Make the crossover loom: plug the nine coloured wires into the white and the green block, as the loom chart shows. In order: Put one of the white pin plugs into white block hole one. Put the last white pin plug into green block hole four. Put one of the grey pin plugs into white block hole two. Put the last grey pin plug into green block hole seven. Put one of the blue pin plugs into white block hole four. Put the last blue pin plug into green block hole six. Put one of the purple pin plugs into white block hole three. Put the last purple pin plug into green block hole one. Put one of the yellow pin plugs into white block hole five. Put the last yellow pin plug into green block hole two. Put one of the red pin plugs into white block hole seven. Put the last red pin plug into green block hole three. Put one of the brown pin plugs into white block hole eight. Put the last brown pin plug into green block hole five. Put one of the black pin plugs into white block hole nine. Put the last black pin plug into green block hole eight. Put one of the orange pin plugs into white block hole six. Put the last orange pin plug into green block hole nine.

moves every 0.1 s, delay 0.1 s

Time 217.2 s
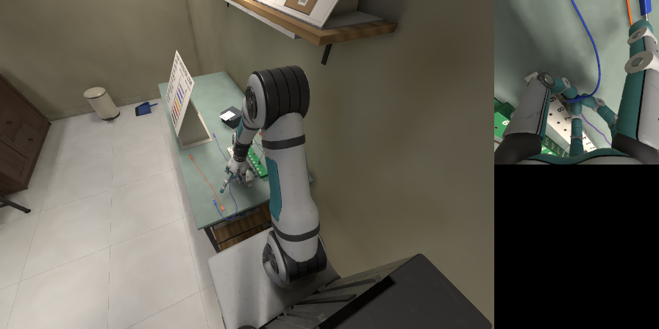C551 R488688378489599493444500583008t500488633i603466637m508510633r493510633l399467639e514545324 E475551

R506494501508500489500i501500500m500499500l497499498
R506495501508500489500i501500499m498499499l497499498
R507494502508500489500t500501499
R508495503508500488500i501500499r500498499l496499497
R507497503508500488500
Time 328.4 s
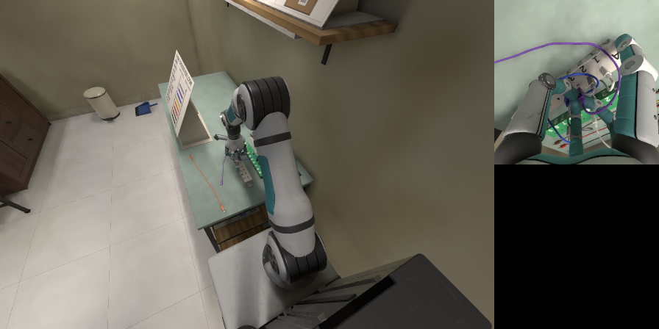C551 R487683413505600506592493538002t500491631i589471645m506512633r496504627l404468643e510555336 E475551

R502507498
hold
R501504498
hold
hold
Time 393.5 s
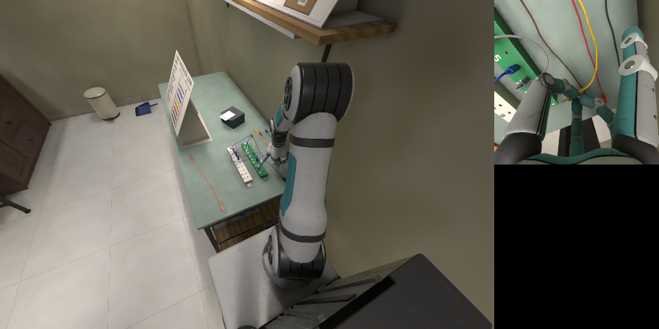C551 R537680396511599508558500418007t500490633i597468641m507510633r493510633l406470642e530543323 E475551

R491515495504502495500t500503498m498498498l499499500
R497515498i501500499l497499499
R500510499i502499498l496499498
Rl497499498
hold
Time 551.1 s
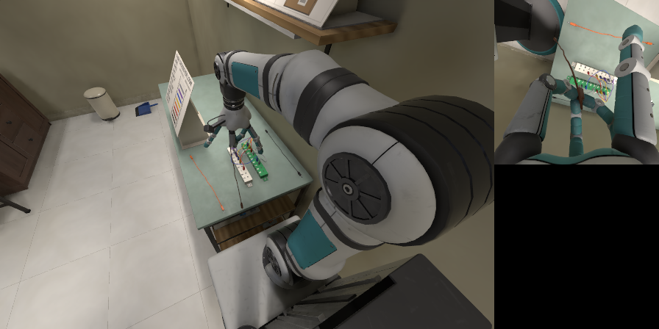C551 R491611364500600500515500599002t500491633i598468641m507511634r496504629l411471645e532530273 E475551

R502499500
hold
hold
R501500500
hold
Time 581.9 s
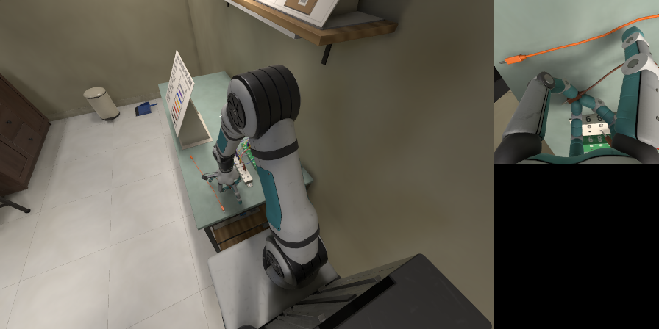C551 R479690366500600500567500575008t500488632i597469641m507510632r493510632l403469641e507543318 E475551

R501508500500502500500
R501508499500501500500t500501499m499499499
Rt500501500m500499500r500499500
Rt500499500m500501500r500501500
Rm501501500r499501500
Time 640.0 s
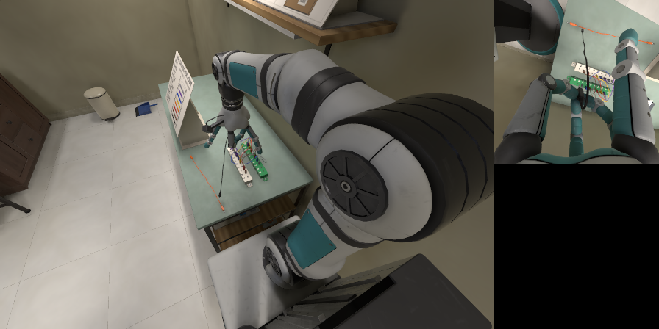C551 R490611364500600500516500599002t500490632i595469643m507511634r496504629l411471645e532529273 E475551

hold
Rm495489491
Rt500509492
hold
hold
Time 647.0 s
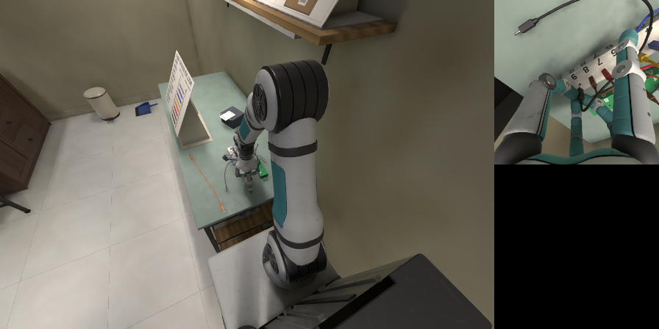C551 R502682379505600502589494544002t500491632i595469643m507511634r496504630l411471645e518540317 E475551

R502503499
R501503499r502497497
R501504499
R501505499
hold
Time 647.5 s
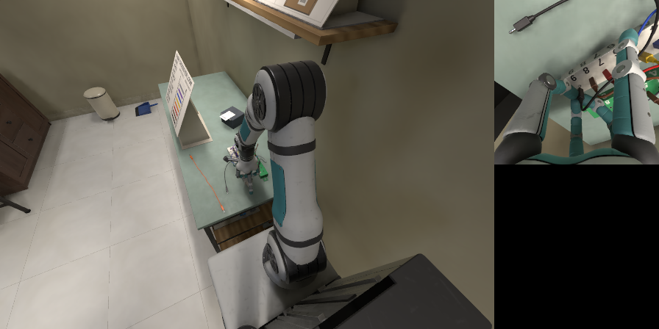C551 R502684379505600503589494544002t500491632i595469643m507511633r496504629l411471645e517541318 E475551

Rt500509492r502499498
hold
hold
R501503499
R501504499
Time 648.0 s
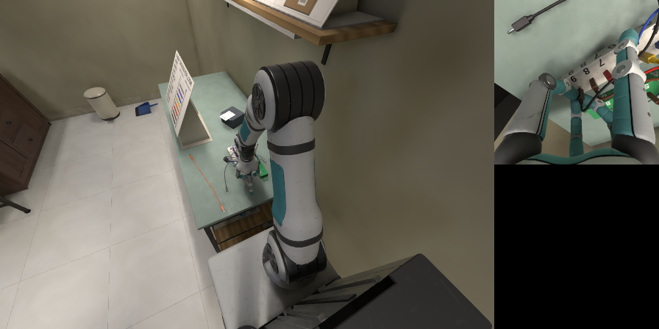C551 R502685379505600503589494544002t500491632i595469643m507511633r496504629l411471645e517541319 E475551

R501503499
R500502499
Rt500509492m494487490r502500499
hold
Rt500507494i504499498m496490492
Rt500502498i501500499m498496498r501500500
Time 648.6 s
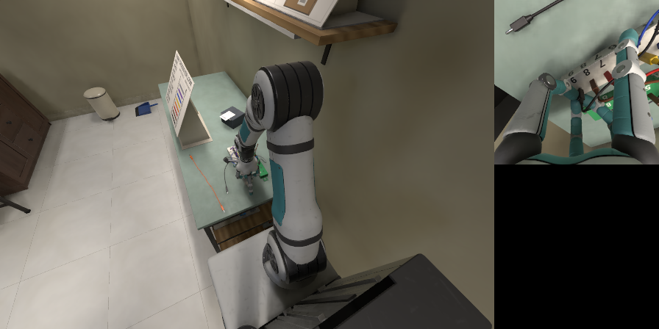C551 R502685379505600503590494544003t500491631i595469643m507511633r496504629l411471645e517541319 E475551

Rt500499500i499500500m500500501r499500500
Ri498500501m501500500r499501500
Rt500498501i497501502m501501500
Rt500498500r499502500
Rt500496500i502500499m502502499r497504501l496499498
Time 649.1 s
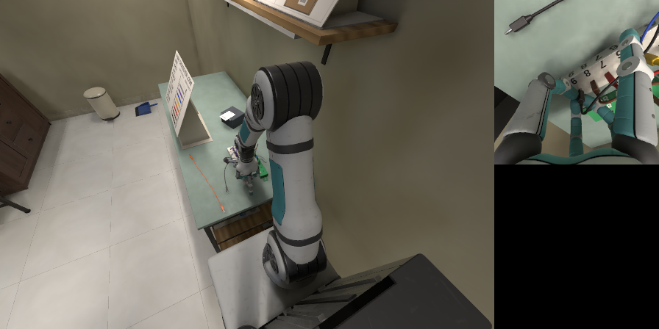C551 R502686379505600502589494544005t500489632i594469644m508513634r495505629l411471645e517541319 E475551

Rt500495500i510497494m503504499r496506502l490497495
Rt500495501i514495490m503503499r496506502l487496492
Ri512496491m501501500r497505502l487496492
R501498500i510497492m500498500l489497492
R501491501500500501500i505499496m499498500r499502501l492497494
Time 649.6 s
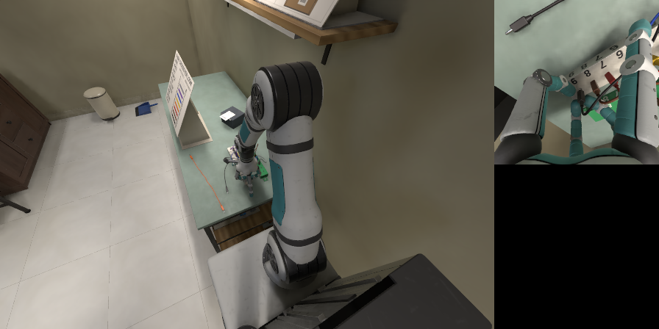C551 R502686378505600502589494544018t500483632i607465635m511516633r491512631l396466637e517541319 E475551

R501485503499500503500i504499496l493498494
R501483503498500504500i503499497r500501501l495498496
R501485503498500503500i503499497
R500491502499500502500
hold
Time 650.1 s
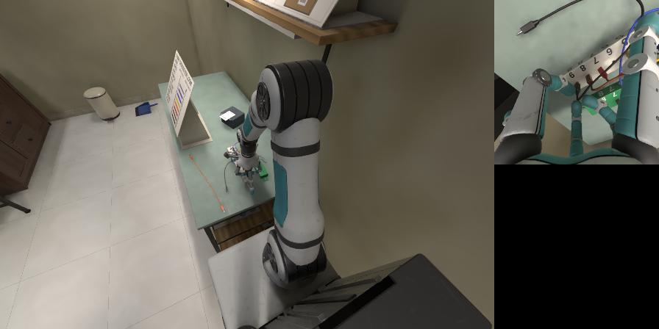C551 R501679380500600500590500544018t500483632i610465632m510514632r490514633l387463629e519539316 E475551

Ri504499496
Rt500502500i502499498m499499500r501499500
Rt500505500i502499498m497496500r503496500
hold
R501499499t500505500m497496500r503496500
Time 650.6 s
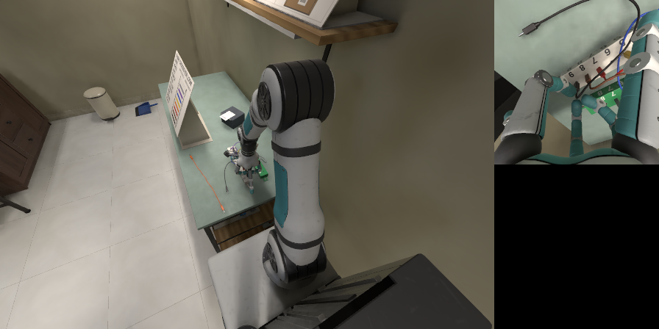C551 R501679380500600500590500544011t500487633i611464631m508511633r492511633l388463629e519539316 E475551

Rt500505500m497496500r503496500
Rt500505500m497496500r503496500
Rt500505500m497496500r504495500
Rt500505500m495495501r505495501
Rt500505500m495494501r506494500
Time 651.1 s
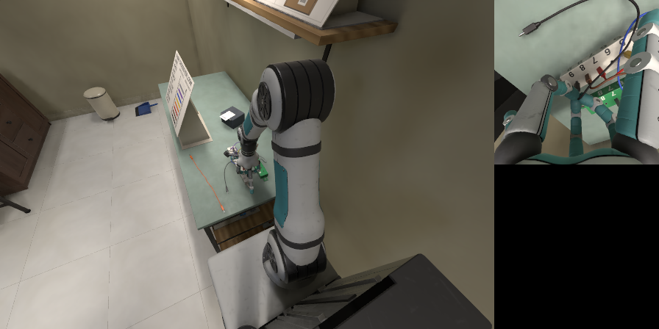C551 R501678380500600500590500544000t500494633i611464631m506507635r494506635l388463629e519539316 E475551

Rm494494498r506494498
Rt500503497m496497497r504498497
Rt500505495i499500500m495496496r505497496l502501502
Ri498501502l504501503
Ri497501502l505502504
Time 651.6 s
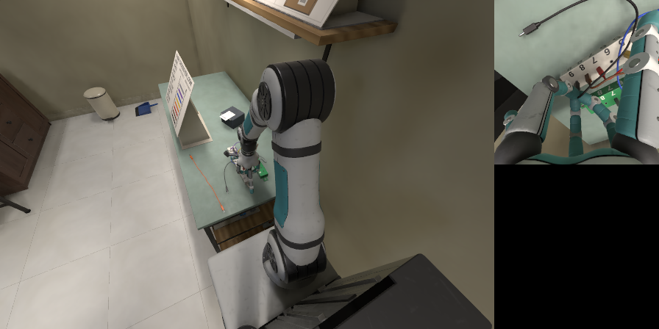C551 R501678380500600500590500544000t500493635i609465633m506505636r494504636l390464631e519539316 E475551

Ri499500501l505502504
Ri499500501l505502504
Ri497501502l505501504
R501501499t500507495i499500501m494495496r506495496
R501504499t500512490i499500500m490490491r510490491l502501502
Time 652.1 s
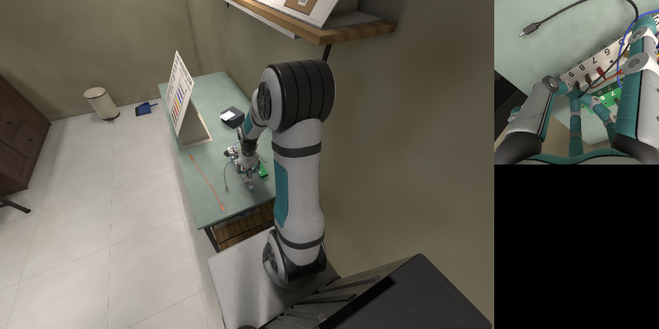C551 R501678380500600500590500544000t500493635i606466635m506504636r494504636l397466637e519539316 E475551

R501507499t500518482i497501502m487485484r513485484l504502503
R501508499t500521478i495502504m485483481r515483480l505502503
R501510499t500521479i494502504l505502503
R501512499i494502504l506502503
R501510499i494502504l507502504
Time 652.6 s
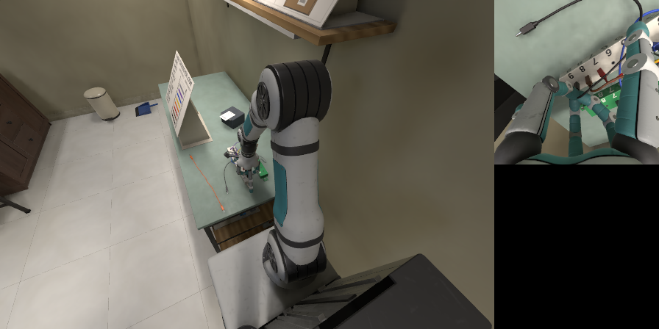C551 R501680381500600500590500544000t500494634i599468640m505503634r494503635l403469641e519540318 E475551

Ri494502504l507502504
Ri495502503
Rl503501501
hold
Ri498500501l501500500
hold
Rt500520480m486485483r515485482
R500507499t500510492i505499497m493494494r508494493l494498497
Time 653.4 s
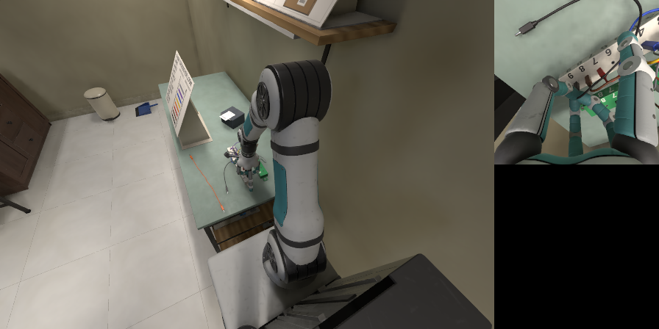C551 R501680381500600501590500544000t500494634i592470644m505503634r494503635l411471645e519540318 E475551

R500505499t500484508i514496490m508515508r492515507l484495491
R501502499t500468512i515495490m518528512r481531511l482494489
R501500499t500467512i512496491m519530513r480533512l485495490
R501497499t500476505i509497493m518527507r485522505l490497491
R501495499t500490501i506498494m508512502
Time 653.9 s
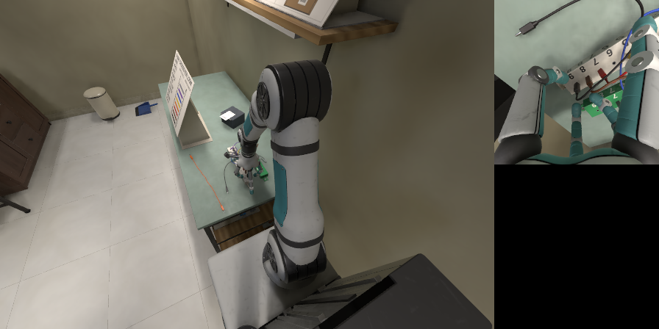C551 R502680380500600500590500544064t500460646i609465633m523532646r476533646l390464632e519540317 E475551

R501495500r498503500
R501496500t500499500l498499498
R501496499t500498501l498499498
R501496499i500500501
R501496499l496499496
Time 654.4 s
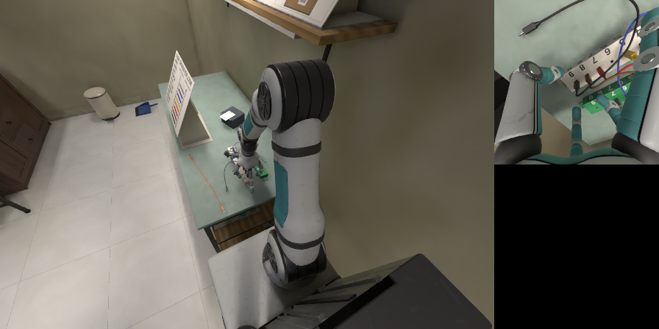C551 R502678380500600500590500544074t500455647i613463629m526536647r474536646l392465633e520539315 E475551

R500497499i500500501
R500497499l497499498
R501496500
R501496500i501500499l496499496
R501496500l497499497
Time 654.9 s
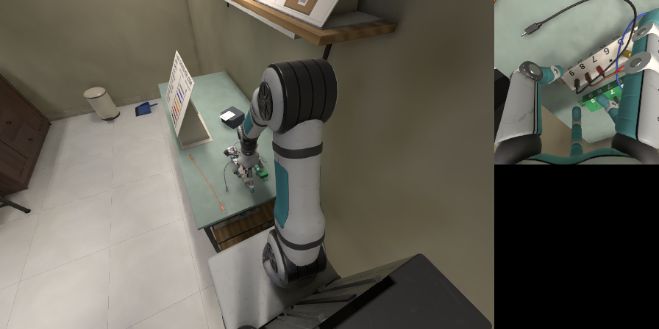C551 R502676380500600500590500544074t500455647i611464631m526536647r474536646l389464631e520538314 E475551

Ri502499498
R501499499
hold
Ri501500499
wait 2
R501493499
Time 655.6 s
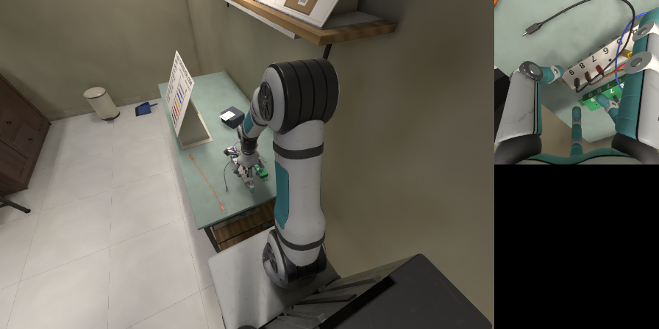C551 R502676380500600500590500544074t500455647i611464631m526536647r474536646l387463629e520538314 E475551

R501486499
R501483499i502499498
R501484500
R500485499
R499485499t500502498i501500499m499498499r501499500
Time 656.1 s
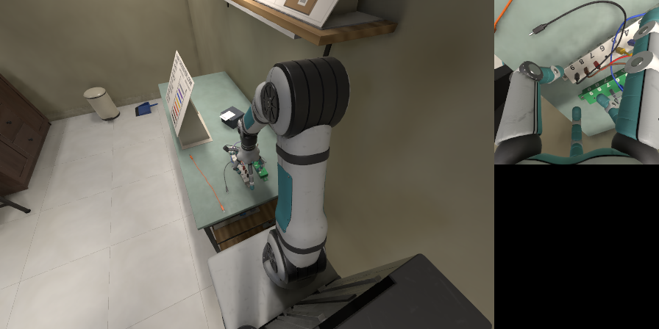C551 R501668380500600500590500544074t500455647i613463629m526536647r474536646l387463629e521536308 E475551

R496485496t500506494m497495494r503496495
R492486492t500509491m495493491r505493492
R485491485500501500500t500510488m494492488r506492488
R478496479500502500500t500510492m494492492r506492491
R474498476499502500500t500509495m494492495r505492494
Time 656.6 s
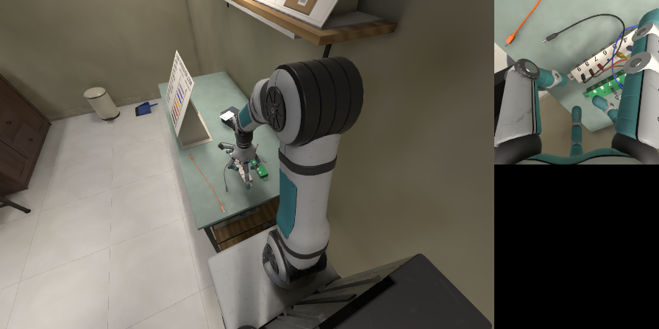C551 R494663374500600500590500543048t500468634i611464631m519526634r481526635l387463629e521533302 E475551

R473499476t500506499m494492498r506492498
R473502476500502500500m496495499r503495499
R474505477t500503500m497496500r503496500
R480513481500501501500t500505500r502497500
R487523487t500503499m499499499r501499499
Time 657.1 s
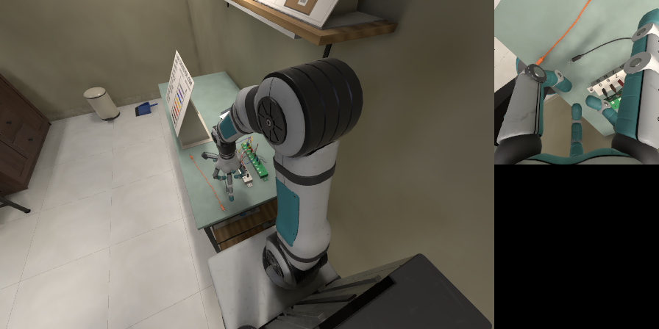C551 R480666362501600500592499540030t500476633i611464631m513518633r487518633l387463629e518533298 E475551

R494529494t500507496i499500501m497496497r503496497l504501503
R499530498t500500499i501499498m499499500r501500500l499500500
R501526499t500503499i500500499m498497499r502497499l502501502
R502520499t500498502i503499497m501501501r499501501l498499498
R502510499t500499502r499501501
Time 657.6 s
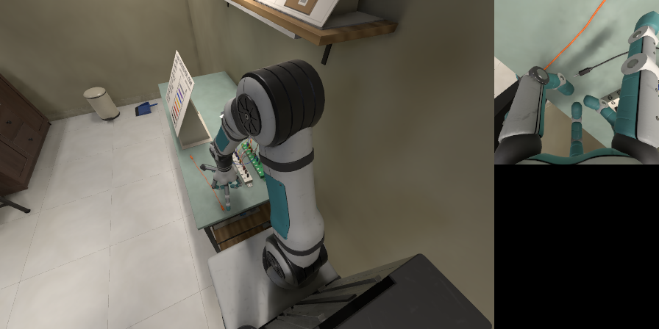C551 R478681360500600500592500540023t500480631i609464633m511515632r489516631l389464630e511537308 E475551

Ri504499496
Ri503499497
R501499500i503499497
Ri503499497
Ri503499497
R500501501500501500500t500501500i502500498r501499501
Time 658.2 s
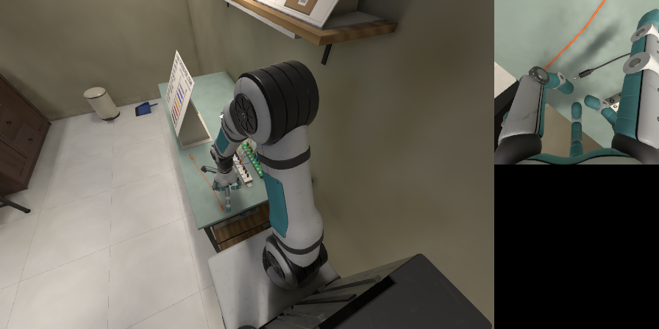C551 R478681360500600500592500540026t500479633i611464631m512517632r488517632l387463629e511537308 E475551

R497509507i503499497
R495519513500502500500r500499500
R496524513
R497524509500501500500
R499519504
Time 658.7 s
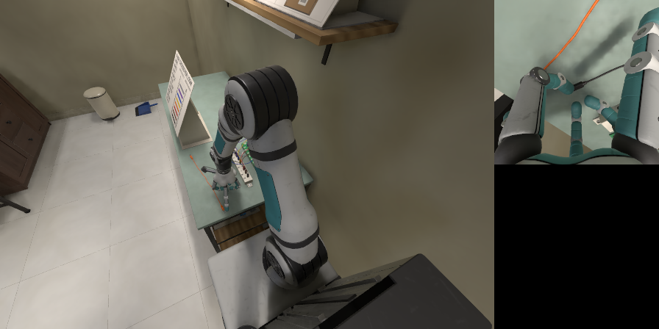C551 R476691365501600499593500538025t500480633i612464630m512517632r488516633l387463629e505544318 E475551

R501512500
R501505500
hold
hold
Rt500501500i501500499m499499500r501499500
Rt500505500m497497500r503496500
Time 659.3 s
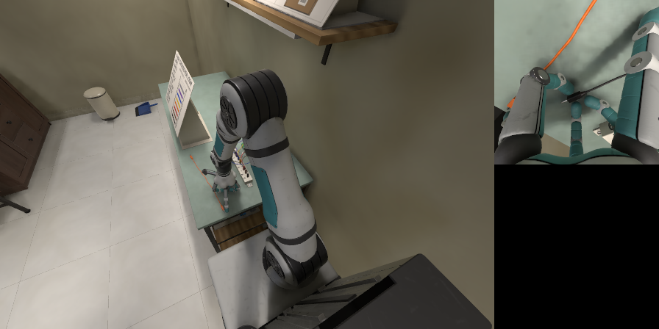C551 R476695366500600500593500538024t500480632i612464630m512517632r488516632l387463629e503546321 E475551

hold
Rt500504500m497496500r503496500
Rt500504500m498496500r503496500
Rt500504500m498496500r503497500
Rt500504500m497496500r503497500
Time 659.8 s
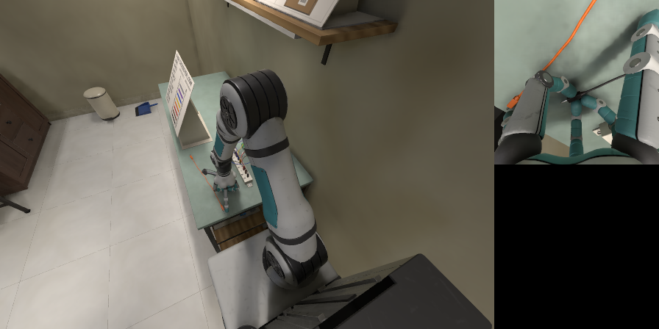C551 R476695366501600500593500538010t500487632i611464631m508511632r492510632l387463629e503546320 E475551

Rt500499500m500500501
Rt500501499i501500499m499499499r501499499l501501502
Rt500503498i498501502m499499498r501498498l504502504
Ri496501503m499498498l506502505
Ri496501503l506502505
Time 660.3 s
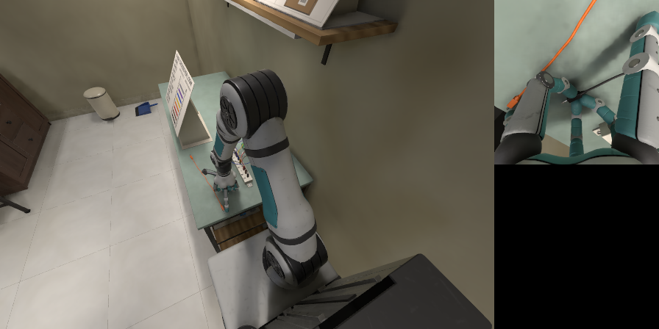C551 R476695366501600500593500538008t500488632i609465633m508511632r493509632l391465632e503546320 E475551

Ri496501503l506502505
Ri494502505l506502505
hold
R501498500t500503498i494502505l506502505
R502490499500498500500r501497498l506502505
R502481499500493500500i496501503
